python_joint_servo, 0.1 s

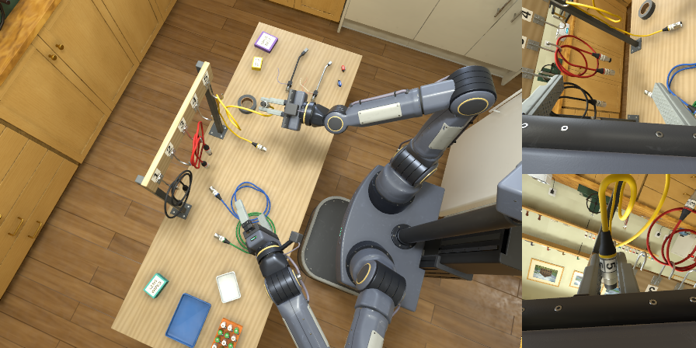R joints -57 12 -44 117 34 -24 -67, 571 -155 359, 98 4 -21, -13 90 -43, 17. L joints 78 46 109 114 130 -33 -76, 487 158 335, 64 -66 -39, -53 -1 -85, 110. Torso joints 478. Base. Camera 403 282 1222, 11 -26 -96, -93 -37 -1
right.servo_j([-0.998, 0.204, -0.766, 2.034, 0.601, -0.427, -1.167])
right.gripper.move(0.017)
left.servo_j([1.365, 0.798, 1.910, 1.981, 2.273, -0.580, -1.319])
left.gripper.move(0.110)
torso.move(0.478)
base.move(0.000, 0.000, 0.000)

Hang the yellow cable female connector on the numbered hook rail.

right.servo_j([-0.924, 0.193, -0.666, 2.081, 0.614, -0.500, -0.825])
right.gripper.move(0.000)
